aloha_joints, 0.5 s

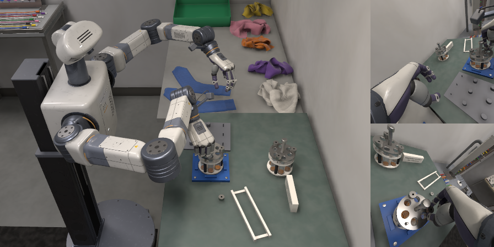R joints 104 28 -96 115 76 -113 135, 489 -128 112, 0 0 -100, 59 -81 0, 6, tips 14 32 124, 16 62 126, 7 44 72, -10 41 63, -21 40 57. L joints 92 62 -77 105 100 -55 13, 559 186 183, 0 -30 -95, -82 55 -17, 38, tips 15 -21 124, 24 -73 126, 6 -73 125, -10 -40 66, -21 -39 59. Torso joints 617. Camera 495 -1081 1069, -6 76 -65, 100 4 -4
[1.607, 1.084, -1.346, 1.841, 1.741, -0.961, 0.229, 0.39, 0.015, -0.021, 0.124, 0.024, -0.073, 0.126, 0.006, -0.073, 0.125, -0.010, -0.040, 0.066, -0.021, -0.039, 0.059, 1.814, 0.493, -1.682, 2.005, 1.325, -1.970, 2.356, 0.06, 0.014, 0.032, 0.124, 0.016, 0.062, 0.126, 0.007, 0.044, 0.072, -0.010, 0.041, 0.063, -0.021, 0.040, 0.057, 0.617]

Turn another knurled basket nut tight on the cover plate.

[1.607, 1.084, -1.346, 1.841, 1.741, -0.961, 0.229, 0.40, 0.015, -0.020, 0.124, 0.024, -0.074, 0.126, 0.007, -0.074, 0.125, -0.010, -0.041, 0.065, -0.021, -0.039, 0.059, 1.814, 0.492, -1.681, 2.005, 1.326, -1.970, 2.357, 0.13, 0.007, 0.029, 0.123, 0.022, 0.066, 0.125, 0.007, 0.044, 0.072, -0.010, 0.041, 0.063, -0.021, 0.040, 0.057, 0.617]
